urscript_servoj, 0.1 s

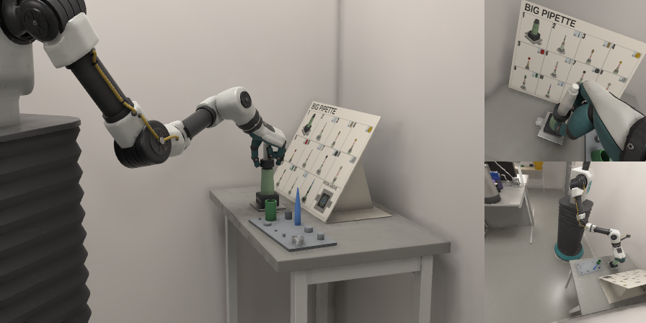R joints 25 15 79 -4 -64 58, 603 -381 130, 30 21 -93, 62 -78 3, 28, tips 15 17 124, 15 76 126, 6 44 73, -9 39 63, -22 39 56. Torso joints 388. Base. Camera -945 -1038 468, 89 42 -20, 43 -90 -1
servoj([0.4447, 0.2552, 1.3807, -0.0731, -1.1185, 1.0070])
rq_move(181)
set_thumb([0.015, 0.017, 0.124])
set_index([0.015, 0.076, 0.126])
set_middle([0.006, 0.044, 0.073])
set_ring([-0.009, 0.039, 0.063])
set_little([-0.022, 0.039, 0.056])
set_torso([0.388])
set_base([0.000, 0.000, 0.0000])

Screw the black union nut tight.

servoj([0.4524, 0.3841, 1.3772, 0.3614, -1.0620, 0.5649])
rq_move(193)
set_thumb([0.015, 0.022, 0.124])
set_index([0.015, 0.071, 0.126])
set_middle([0.006, 0.044, 0.074])
set_ring([-0.010, 0.040, 0.066])
set_little([-0.021, 0.039, 0.059])
set_base([0.000, 0.000, 0.0001])
